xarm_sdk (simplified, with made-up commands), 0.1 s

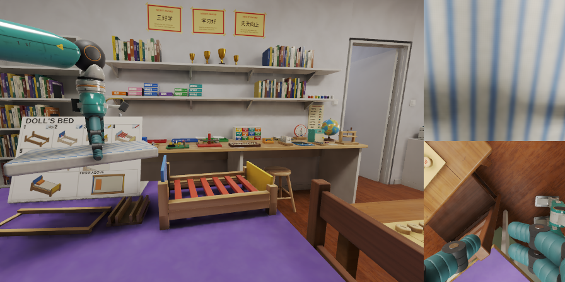R 375 -291 1068, 8 0 -100, -100 0 -8, 25, tips 0 -22 145, 12 21 146, -12 21 147. L 388 554 981, 0 -1 -100, -38 -92 0, 126, tips 0 89 137, 12 -87 138, -12 -88 138. Base. Head 34 9. Camera 184 53 1075, 82 56 -15, 56 -83 0
right.set_servo_cartesian([374.5, -291.4, 1068.2, -175.2, 0.1, -89.9])
right.set_gripper_position(169)
right.move_thumb(0.0, -21.6, 145.0)
right.move_index(11.5, 20.5, 146.2)
right.move_middle(-11.5, 20.6, 147.0)
left.set_servo_cartesian([387.9, 554.5, 980.6, 179.7, -0.1, -22.4])
left.set_gripper_position(850)
left.move_thumb(0.0, 89.0, 136.6)
left.move_index(11.5, -87.5, 137.9)
left.move_middle(-11.5, -87.5, 137.8)
base.move(0.0, 0.0, 0.0)
head.move(34.3, 8.5)

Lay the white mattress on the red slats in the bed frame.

right.set_servo_cartesian([374.8, -292.3, 1069.1, -175.1, 0.2, -89.9])
right.move_thumb(0.0, -21.6, 145.1)
right.move_index(11.5, 20.3, 146.2)
right.move_middle(-11.5, 21.0, 146.8)
left.set_servo_cartesian([421.8, 529.6, 984.7, 179.6, 0.0, -27.2])
left.move_thumb(0.0, 66.3, 146.5)
left.move_index(11.5, -69.6, 145.9)
left.move_middle(-11.5, -70.6, 145.4)
base.move(0.2, -0.2, 0.0)
